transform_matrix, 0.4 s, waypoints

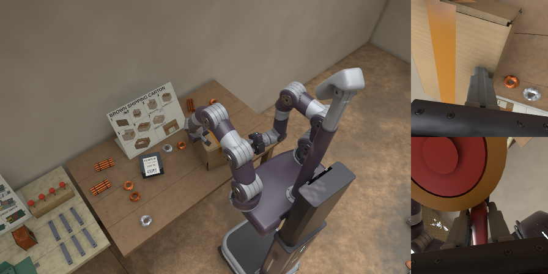R 254 63 314, 14 99 -1, -52 6 -85, 29. L 484 114 208, 17 -40 -90, 14 92 -38, 0. Base. Camera -360 666 1494, 51 -35 -78, -57 -82 -1
right matrix: 0.844 -0.518 0.138 0.254 -0.122 0.064 0.990 0.063 -0.522 -0.853 -0.009 0.314; gripper: 0.029
left matrix: -0.975 0.141 0.172 0.484 0.063 0.916 -0.396 0.114 -0.214 -0.375 -0.902 0.208; gripper: 0.000
base: 0.000 0.000 0.000

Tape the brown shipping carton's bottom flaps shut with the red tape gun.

right matrix: 0.859 -0.493 0.138 0.259 -0.124 0.062 0.990 0.063 -0.497 -0.868 -0.008 0.284; gripper: 0.015
left matrix: -0.976 0.140 0.167 0.483 0.065 0.917 -0.393 0.113 -0.208 -0.372 -0.904 0.201
base: 0.000 0.001 -0.001
